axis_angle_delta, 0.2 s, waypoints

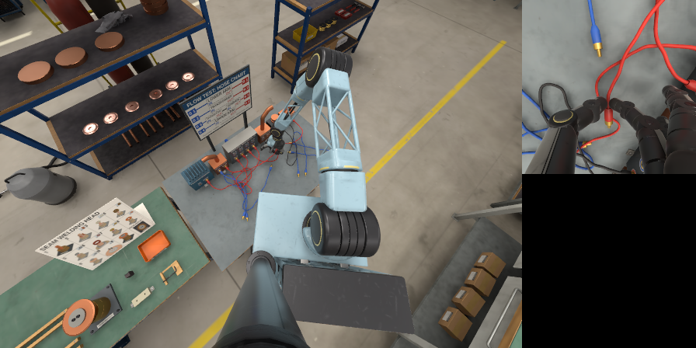R 643 167 65, 0 0 -100, 43 90 0, 1, tips 0 -15 177, 30 98 175, 0 10 179, -30 100 174. Base. Head 5 68. Camera -3 209 1182, 38 4 -92, 10 -100 0

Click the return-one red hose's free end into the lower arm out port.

position: 1.9 -0.7 0.0; rotation: 0.16 -0.14 0.98 10.0; gripper: 0.0; thumb: 0.0 2.5 -1.2; index: 0.0 -0.3 0.1; middle: 0.0 -3.4 -2.0; ring: 0.0 -0.4 0.2
base: 0.0 0.0 0.0
head: -0.1 -0.1
